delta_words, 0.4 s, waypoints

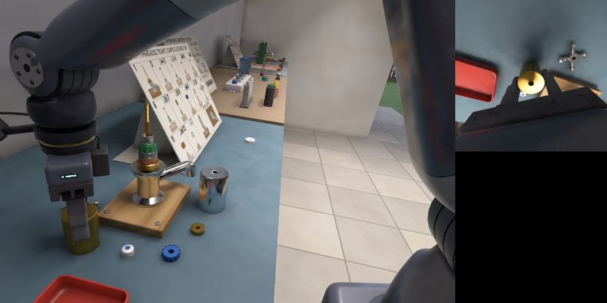R -190 284 328, 0 100 0, -43 0 90, 47. Camera 1194, 4 42 91, 99 -11 0

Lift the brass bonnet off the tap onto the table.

R right 1 down 3 tipaway 0 open 13
